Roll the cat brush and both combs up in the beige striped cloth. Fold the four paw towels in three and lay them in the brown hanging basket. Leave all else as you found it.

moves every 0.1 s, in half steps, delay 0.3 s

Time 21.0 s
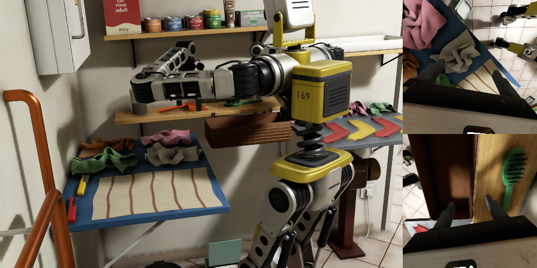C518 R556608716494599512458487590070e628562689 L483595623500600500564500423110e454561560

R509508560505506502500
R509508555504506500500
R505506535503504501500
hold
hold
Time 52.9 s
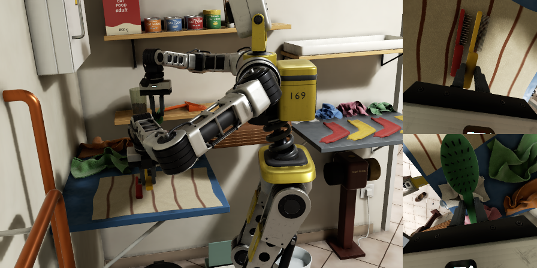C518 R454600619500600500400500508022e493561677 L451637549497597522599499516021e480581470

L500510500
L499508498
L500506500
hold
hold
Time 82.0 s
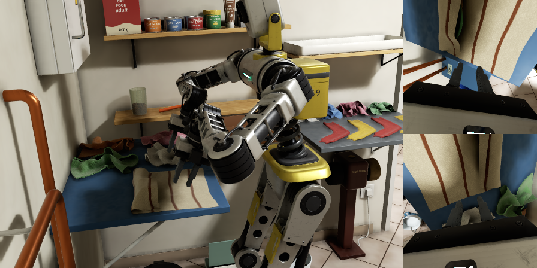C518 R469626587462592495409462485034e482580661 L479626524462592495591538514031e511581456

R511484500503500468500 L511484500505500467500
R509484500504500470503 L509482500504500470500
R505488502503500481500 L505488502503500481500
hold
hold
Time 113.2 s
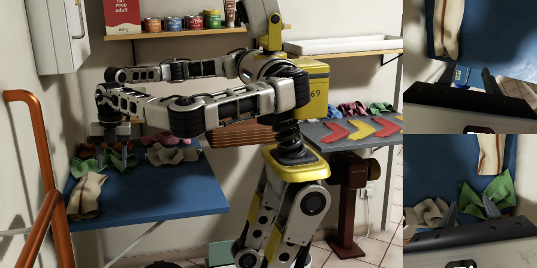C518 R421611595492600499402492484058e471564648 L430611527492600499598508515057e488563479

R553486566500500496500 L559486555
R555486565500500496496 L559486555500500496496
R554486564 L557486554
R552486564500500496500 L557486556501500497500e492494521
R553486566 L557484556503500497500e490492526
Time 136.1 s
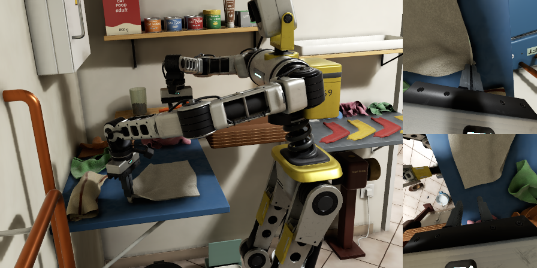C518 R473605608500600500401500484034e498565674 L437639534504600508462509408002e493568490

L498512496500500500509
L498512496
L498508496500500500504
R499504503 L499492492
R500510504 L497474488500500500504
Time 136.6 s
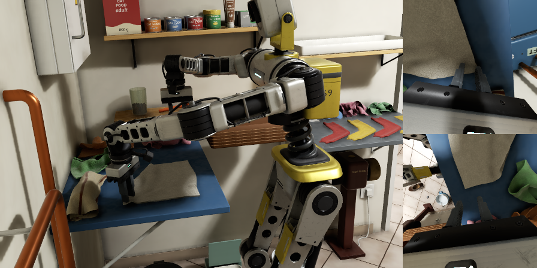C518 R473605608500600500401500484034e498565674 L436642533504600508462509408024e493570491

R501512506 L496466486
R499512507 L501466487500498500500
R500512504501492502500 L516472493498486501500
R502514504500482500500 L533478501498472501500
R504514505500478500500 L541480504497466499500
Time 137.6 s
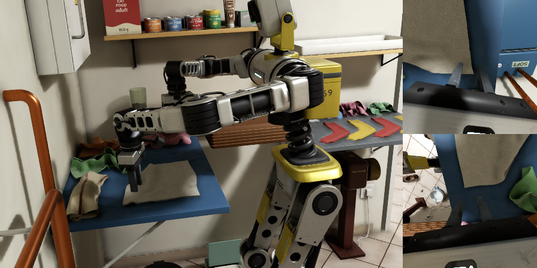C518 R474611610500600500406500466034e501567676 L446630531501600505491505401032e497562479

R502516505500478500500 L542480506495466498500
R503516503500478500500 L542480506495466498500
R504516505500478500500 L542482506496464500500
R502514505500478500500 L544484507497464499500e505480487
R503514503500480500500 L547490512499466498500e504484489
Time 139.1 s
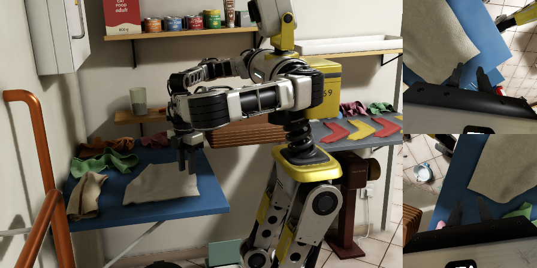C518 R476623612500600500438500422034e504570678 L484624540499600500574500433032e501557471

R500502500
hold
hold
R503502477500514500500e484502489 L481502495500514500500
R507502456500528500500e468510472 L462504493500526500500
R506504445501534502500e462518462 L454504490500532500500
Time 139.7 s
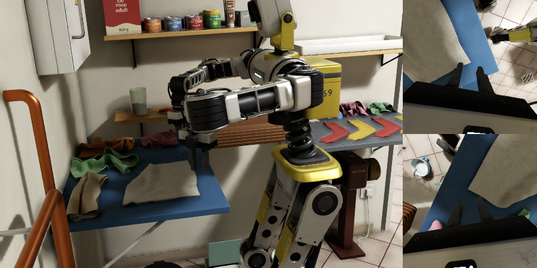C518 R476625612500600500445500417034e504570678 L492625543500600500585500447032e500559472

R507504447500536500500e463518460 L455502492500532500500
R510504448500536500500 L455502492501532502500e497490503
R509502446500536500500 L457504491501532502500
R507502447500534500500 L457504491500532500500
R507502447500534500500 L456502493500532500500
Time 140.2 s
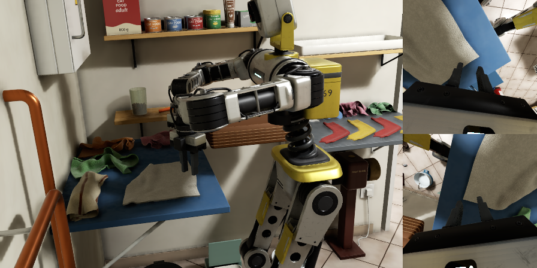C518 R478626601500600500427500432034e497573671 L483626542501600500571500430032e500559472

R509506446500536500500 L456504493500532500500
R507504447500536500500 L457504491500532500500
R508504448498534501500 L456504489501532502500
R510504448498536501500 L455504492501532502500
R509504446500536500500 L456504493498532501500
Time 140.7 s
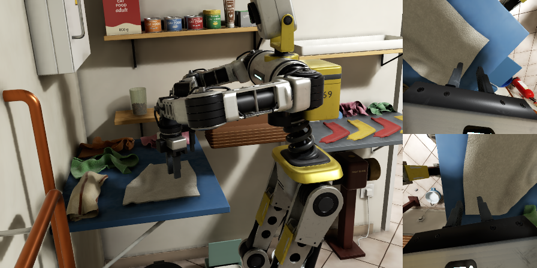C518 R480627587500600500409500459034e488579658 L471627540501600500547500412032e499558474

R507504447500534500500 L457502493498532501500
R507504447500534500500 L457502491500530500500
R507504447500536500500 L455504492500530500500e494500516
R507504447500536500500 L455504492501532502500e491498519
R510504448498534501500e489498450 L455504492501532502500
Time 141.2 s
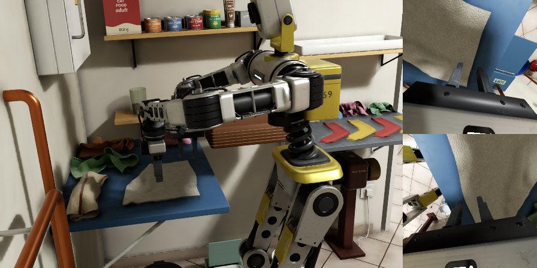C518 R482628572500600500400500491034e483583644 L459628537500600500519500402032e497559477

R510504448500534500500e486490449 L457504491500532500500
R507500447500536500500e490492448 L457502491500532500500
R507502447498536501500 L457504491501532502500
R507504447498534501500 L455504492501532502500
R507504447500534500500 L455502492500532500500
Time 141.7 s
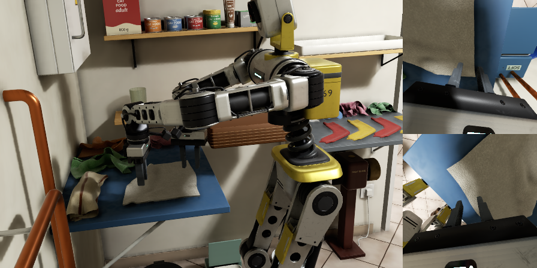C518 R485629558500600501403500524034e480584629 L447629535500600500490500401032e495560483

R509504450500532500500 L460504494500530500500
R506502469500520500500 L476502495500518500500
hold
L498500501
R498500501498500501500 L500500500499500503500
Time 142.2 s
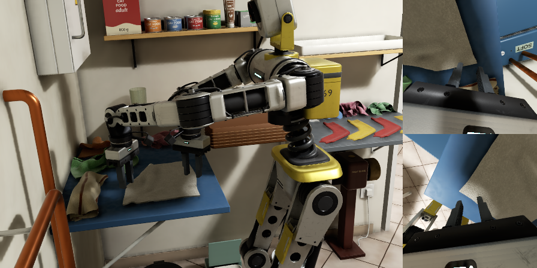C518 R487630543500600501417500555034e480586613 L435630532501600500460501408032e492562491

L500500500
hold
hold
hold
R500512500 L502512499
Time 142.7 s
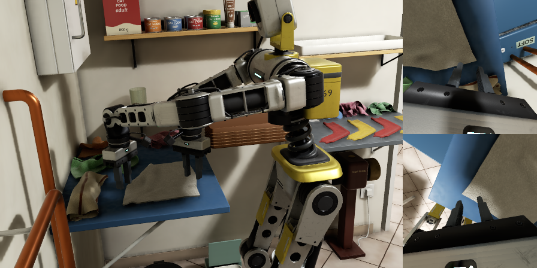C518 R487630542500600500417500556034e480586613 L434630532500600500459500409032e492562491

R498524501 L503524501
R499530503 L504532500
R499530503 L505530502
R498530501 L506530499
R498530501 L504530500
R498530501 L504530500
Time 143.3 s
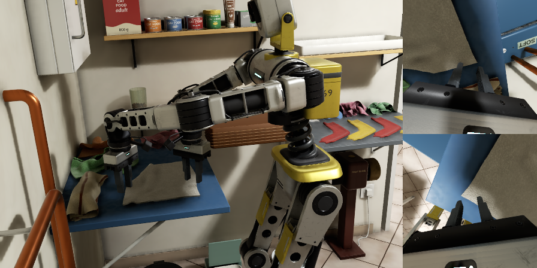C518 R487634543500600500417500556034e481588614 L435634532500600500459500409032e493565491

R498528501 L505528502
R498520501 L503522501
R500514500 L500514500
R500510500 L500510500
R500508500 L500510500
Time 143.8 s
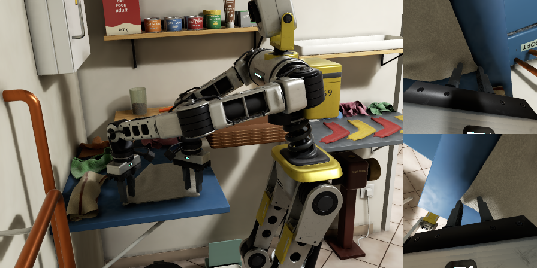C518 R486642543500600500417500556034e483591615 L436642533500600500459500409032e493569492

R500506500500500500497
hold
hold
hold
hold
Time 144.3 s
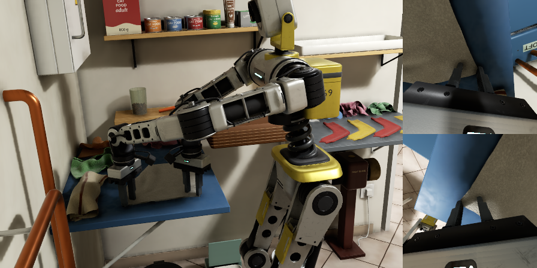C518 R486644543499600500417499556031e483592615 L436644533499600500459500409032e493570492

R500504500499500498497 L501504502500500500495
R498504501499500498492 L501504502500500500490e500494500
L502504504499500498490
R497504503500500500497 L503504503499500498497
hold
R497504503502500499496 L501504502500500500496
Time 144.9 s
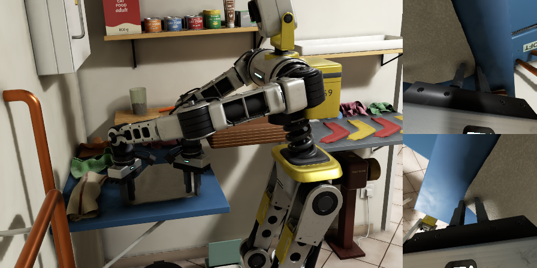C518 R486644543500600500417500556023e483592615 L436644533500600500459500409022e493569493

R495504504 L502506504
R495504504500500500496 L502506504500500500495
L502504505
R497506503500500500496 L502504504500500500496
R495504504 L502506505
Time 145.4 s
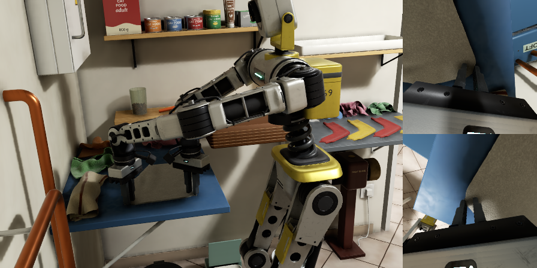C518 R485644544500600500417500556012e483592616 L437644534500600500459500409011e493569493

R495504504 L502506504500502500495
R495506504502500499495 L502504505
R495504504 L504506505
hold
R497506503500502500500
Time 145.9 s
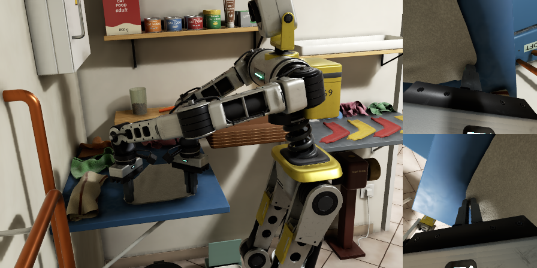C518 R484644544499600500417500556000e483592616 L437644534499600500459499409000e493569493

L501506502501500497500
hold
hold
R499494503 L501494502
R499482503500500500518 L501482502500500500518
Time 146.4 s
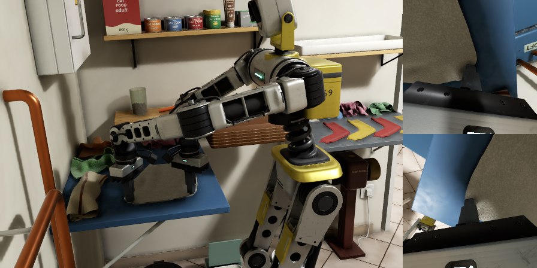C518 R484644544500600500417500556000e483592616 L437644535500600500459500409000e493569493

R498478501 L500478500
R500480500500500500537 L500478500500500500528
R500482500 L500482500
R499482498500500500518 L500482500500500500518
R500482500 L500482500
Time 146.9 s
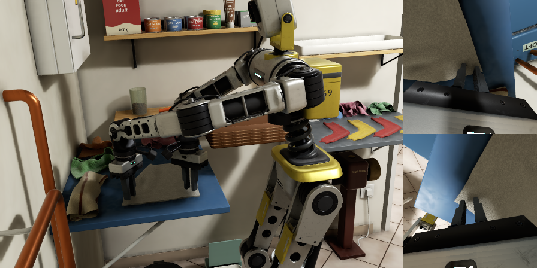C518 R484641545500600500417500556032e482591617 L437641535500600500459500409032e493568492

R500484500 L500484500
R500490500 L500490500
hold
R500500500
hold
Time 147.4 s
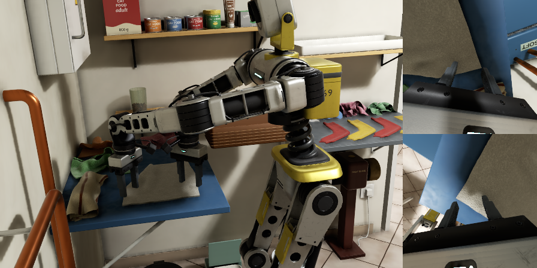C518 R484636544500600500417500556055e481589616 L437636535500600500459500409055e493566491

R498502501 L500504500
R498512501 L501514502500502500500
R498524501500502500500 L502524504500506500500
R497530503 L500530504500508500500
R497530503500502500500 L500528504500506500500
R498522501 L502522504
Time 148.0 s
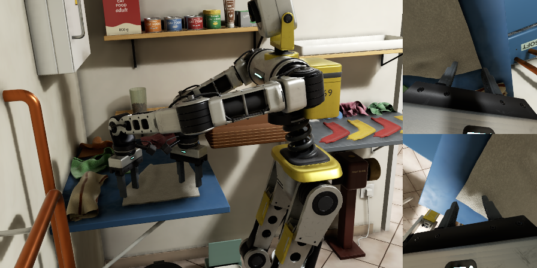C518 R484638545500600500418500557055e482590617 L438639535500600500457500410055e493567492

R500514500 L501514502
R500510500 L500510500
R500510500 L500510500
hold
hold
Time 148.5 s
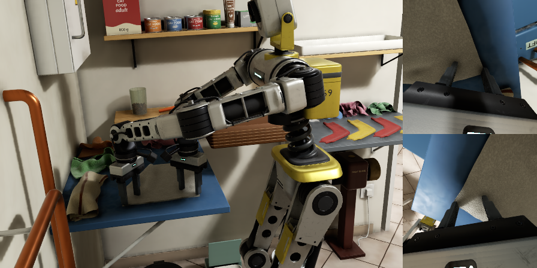C518 R483644545500600500418500557055e483592617 L438644536500600500454500411055e493570493

R500504500502500499494 L500504500500500500494
hold
L499504498
hold
R500504500499500498495 L499504498500500500495
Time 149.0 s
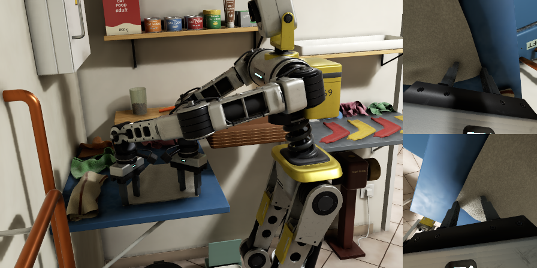C518 R483644545500600500418500557050e483592617 L438644536500600500454500411049e493570494

hold
L498504496
R502504499500502500495 L498504496500500500495
hold
hold
hold
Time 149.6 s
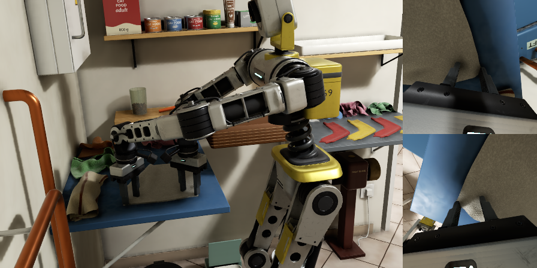C518 R483644545500600500418500558040e483592617 L438644536500600500454500411040e493570493

R502504499499500498494 L498504496500500500494
hold
hold
hold
R504504498502500499495 L498504496498498501495
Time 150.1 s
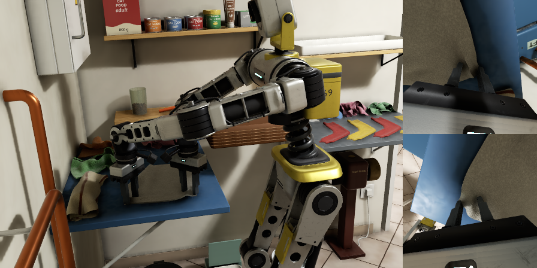C518 R483644545500600500419500558035e483592617 L438644536500600501454501411034e493570493

hold
L498504496
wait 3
R502504499499500498495 L498504496499500498495
hold
R501504502
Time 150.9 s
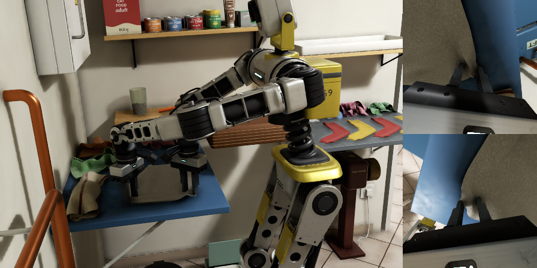C518 R483644545499600500419499558030e483592616 L438644536500600500454500411030e493570493

Re496494502 L499504498
R501504502500500500495 L499504498500500500495
hold
L499504498
Le500496500
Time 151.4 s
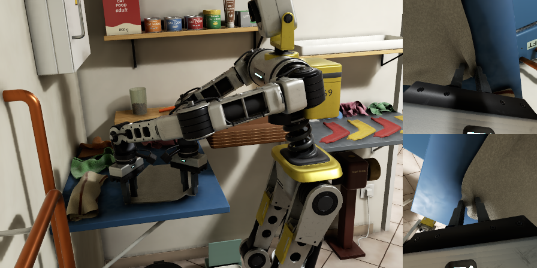C518 R483644545500600500418500558021e483591617 L437644536500600500454500411021e493570494

R501504502501500497495 L499504498498498501495
hold
hold
L500504500
R501504502500500500496 L500504500500500500495
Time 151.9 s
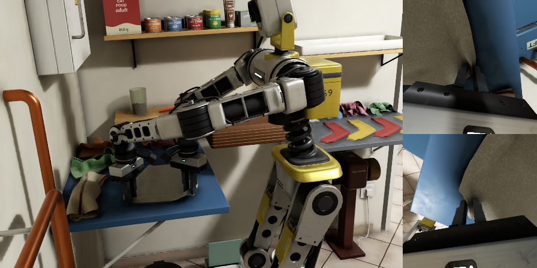C518 R483644545500600500418500558016e483591617 L437644536500600500454500411016e493570494

hold
hold
hold
R503502501501500497495 L499504498500500500496
hold
hold
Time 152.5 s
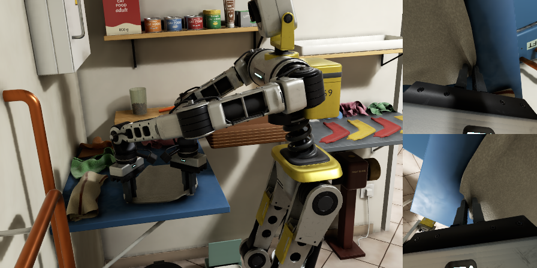C518 R483644545499600499418500558013e483591617 L438644536500600500454500411012e493570494

hold
hold
L499502498
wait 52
R503490501500498500500 L497490499500496500500
R502478504 L498478501500494500500
R500472504497498499500 L498472501502492499495
R499472503497496499500 L501470502502492499500
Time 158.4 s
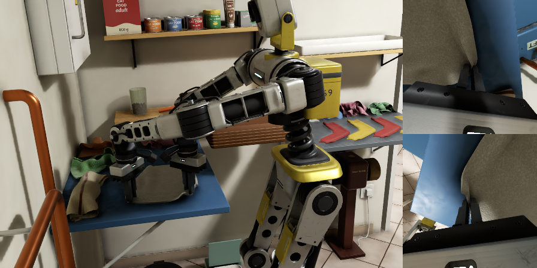C518 R483644545500600500419500558007e483591617 L438644536501600500454500411008e493570494

R499472503 L502470504502492499500
R499470503498496501500 L500470504501490497500
R490462513496494502500 L498462501502480495500
R484454524494490501500 L499454498506470493500
R481450530492488501500 L499450494508466492500e498474490
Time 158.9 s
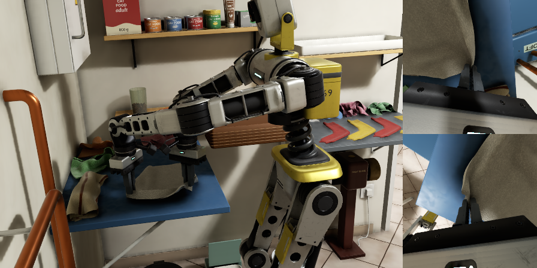C518 R483637546500600498417501556007e481588618 L438637537501600501460502408004e493567492

R481450532492488501500 L499450494507466490500
R481448532492488501500 L498450495505464491500
R482450530492486501500 L498450496505464491500
R482450530490486502500 L498450496507464490500
R482450530492488501500 L498448496507464490500
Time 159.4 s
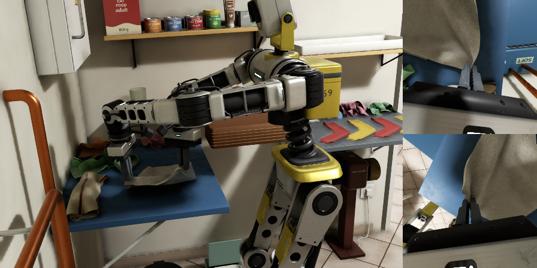C518 R479624553499600491412503547006e479582629 L438624536507599508488509401004e492560490

R481450530492488501500 L498450496507464490500
R480450529493488503500 L498450495507466490500
R478456525493488503500 L501456493505466491500e507480486
R475464518492488501500 L506464493505464491500e507478482
R472468517492488501500 L508466494507464490500
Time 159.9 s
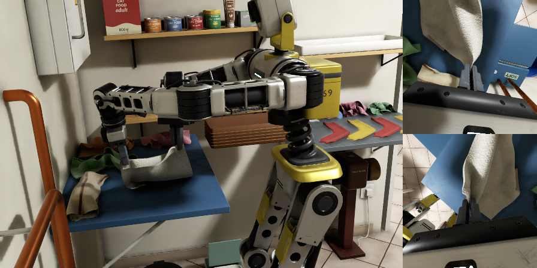C518 R474611560498599484407505537006e479577638 L437611535511598516519513403004e493556489

R472466517492488501500 L508466492508466492500
R472464517490488502500 L506464493508466492500
R472466515490488502500 L508466492507464490500
R472466517492488501500 L508468492507464490500
R472466517493488503500 L506466493507466490500
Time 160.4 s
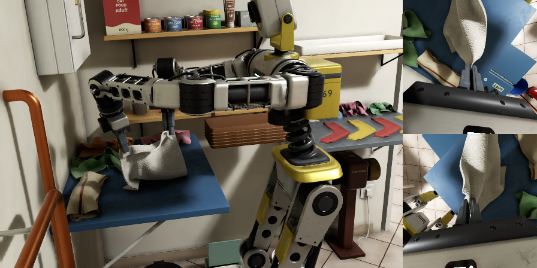C518 R467601566499597476404505526006e480573645 L438601533512596525550516415004e495551484

R472466517493488503500 L506464493505466491500
R472466517492488501500 L507464495505464491500
R474466516492488501500 L508466492507464490500
R473466514492488501500 L505468491507466490500e517486475
R470470511493488503500 L505470496507466490500e516484478
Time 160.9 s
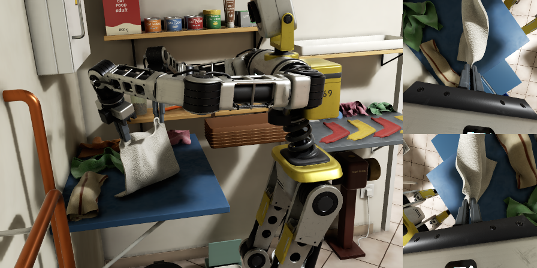C518 R460591570500595468401505514006e481570649 L440591531510593534576515437004e497549478

R467474506493488503500 L505472498505466491500
R468476501492490501500 L506476499505468491500
R468474501492490501500 L504474498506468493500
R468474501493488503500 L504474498506468493500
R468474501493488503500 L504474500506468493500
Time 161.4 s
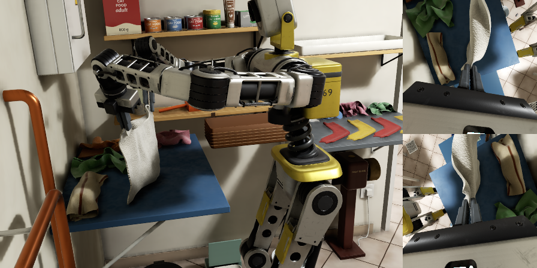C518 R452583573502592461400503502006e481567650 L442583530505591542593511466004e501545472

R468476501492490501500 L504476500508468492500
R468476501492490501500 L504474498507468490500
R468474501493488503500 L504474498505468491500e514482487
R470476502493490503500 L504476498506470493500
R481486502 L504486498505482496500
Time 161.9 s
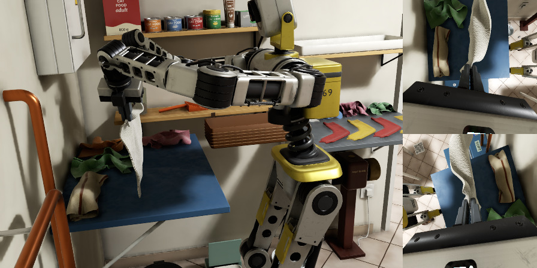C518 R442575574506589454400502491006e479563646 L443575530497588548600505498004e505543466

R494496501498498501500 L502496499
hold
hold
hold
hold
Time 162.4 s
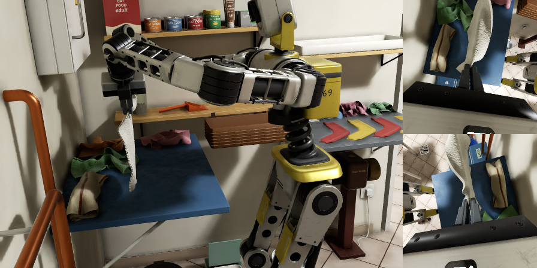C518 R437571574507587451401500485006e478561643 L444571529493586550599500515004e507541464

hold
hold
hold
hold
hold
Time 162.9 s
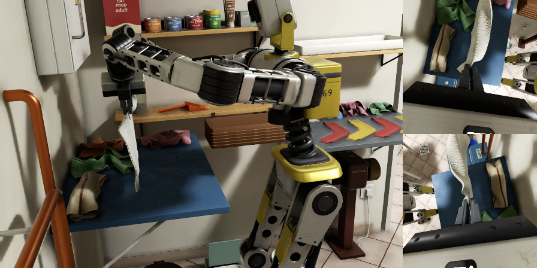C518 R437571574507587450401500485006e478561644 L444571529493586550599500515004e507541464

hold
hold
hold
hold
hold
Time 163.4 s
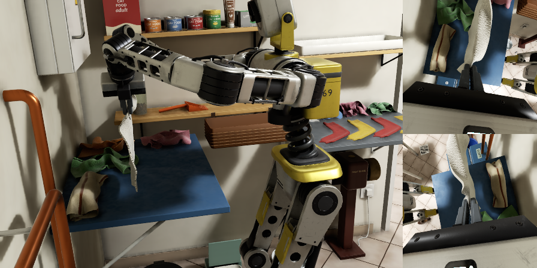C518 R437571574507587450401500485006e478561644 L444571529493586550599500515004e507541464

hold
hold
hold
hold
hold
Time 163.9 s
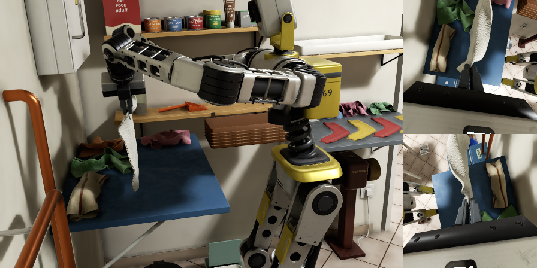C518 R437571574507587450401500485006e478561644 L444571529493586550599500515004e507541464

hold
R499514503 L499514498
R502528504 L503528497
R515532504 L517534499
R531530506e513518529 L534530503
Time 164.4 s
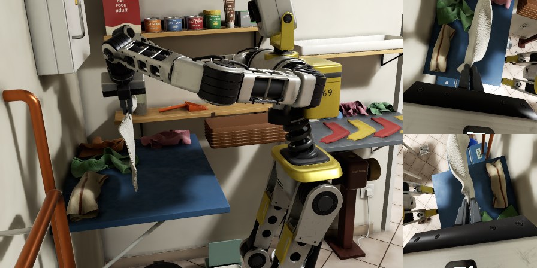C518 R437571574507587450401500485006e478561644 L444571529493586550599500515004e507541464

R541528508 L541528504
R543530507 L541528504
R540532506 L539532505
R540536506 L541538504e523508477
R542538506499498498500 L541540504500500500500
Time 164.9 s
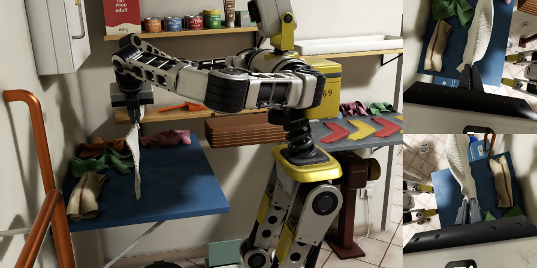C518 R443579575507587451401500485006e481566650 L450579530492586550599500515004e511545459

R543540507 L542538506
R543540507498498501500 L542538506502502499500
R543538507498498501500 L541538504
R540538506 L541538504
R540540506 L541538504501500502500
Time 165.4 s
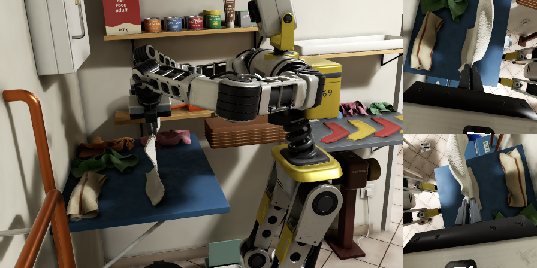C518 R454589576508586450401500484006e486574657 L461589531492586550599500515004e516548453

R542540506499498498500 L541540504
R543538507 L541538504502502499500
R540538506498498501500 L542538506502502499500
R540540506 L542538506e519508487
R543540507 L541540504e515508489
